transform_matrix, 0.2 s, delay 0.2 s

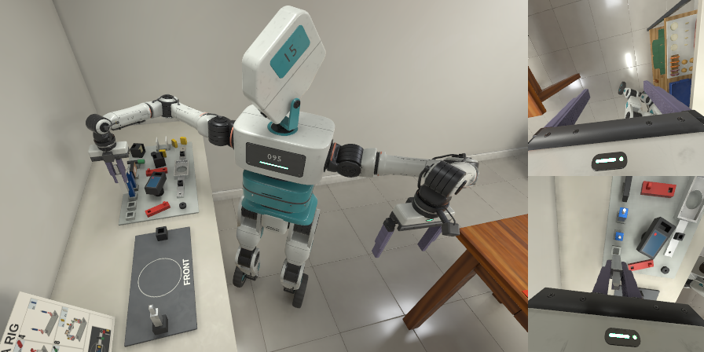R 231 -621 187, 0 0 -100, -55 83 0, 22. L 318 414 348, 0 0 -100, 48 -88 0, 128. Base. Camera 857 176 989, -71 -21 -67, -32 95 4
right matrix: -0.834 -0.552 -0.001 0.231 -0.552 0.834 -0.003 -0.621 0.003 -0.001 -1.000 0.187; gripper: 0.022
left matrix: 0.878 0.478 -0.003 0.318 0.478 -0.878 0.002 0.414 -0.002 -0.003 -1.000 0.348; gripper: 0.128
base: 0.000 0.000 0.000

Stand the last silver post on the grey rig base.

right matrix: -0.834 -0.552 0.003 0.231 -0.552 0.834 -0.004 -0.620 -0.001 -0.005 -1.000 0.189; gripper: 0.000
left matrix: 0.878 0.478 0.000 0.315 0.478 -0.878 0.001 0.415 0.001 -0.001 -1.000 0.349
base: -0.055 -0.003 0.094
